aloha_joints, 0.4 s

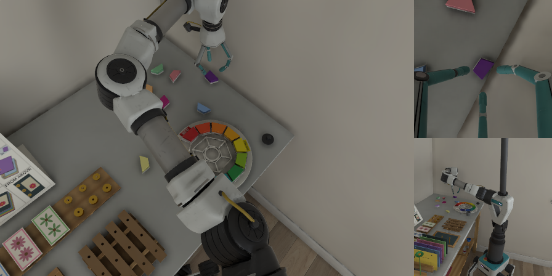R joints 129 60 71 74 -106 -82 20, -81 -800 78, -11 -7 -99, -90 -42 13, 57, tips 0 -35 200, 31 18 199, -30 17 200. Torso joints 195. Base. Camera 196 -168 818, -20 -42 -88, -95 30 7
[2.259, 1.039, 1.236, 1.286, -1.845, -1.425, 0.343, 0.33, 0.000, -0.035, 0.200, 0.031, 0.018, 0.199, -0.030, 0.017, 0.200, 0.195, 0.000, 0.000, 0.000]

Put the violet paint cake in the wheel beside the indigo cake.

[2.226, 1.088, 1.336, 1.267, -1.837, -1.345, 0.340, 0.33, 0.000, -0.035, 0.200, 0.030, 0.018, 0.199, -0.031, 0.017, 0.200, 0.195, 0.000, 0.000, 0.000]
